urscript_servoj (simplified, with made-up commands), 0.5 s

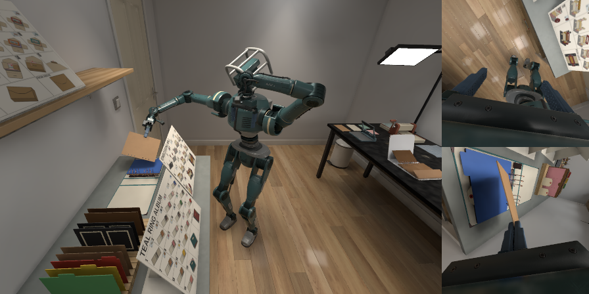R joints 85 90 -100 80 -29 45 -14, 498 -510 1023, 69 48 -54, 14 65 75, 0. L joints 152 42 -111 111 139 -97 64, 313 163 1270, 0 0 -100, 0 -100 0, 110. Torso joints 440. Base. Camera 1077 687 1649, -65 -57 -50, -66 75 2
right: servoj([1.4840, 1.5631, -1.7414, 1.3911, -0.5122, 0.7800, -0.2430])
right: rq_move(254)
left: servoj([2.6500, 0.7362, -1.9287, 1.9438, 2.4279, -1.6941, 1.1169])
left: rq_move(0)
set_torso([0.440])
set_base([0.000, 0.000, 0.0000])

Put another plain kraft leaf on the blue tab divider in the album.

right: servoj([1.3634, 1.3713, -1.9111, 1.1570, 0.0807, 0.9227, -0.3740])
right: rq_move(255)
left: servoj([2.6500, 0.7368, -1.9290, 1.9459, 2.4278, -1.6930, 1.1179])
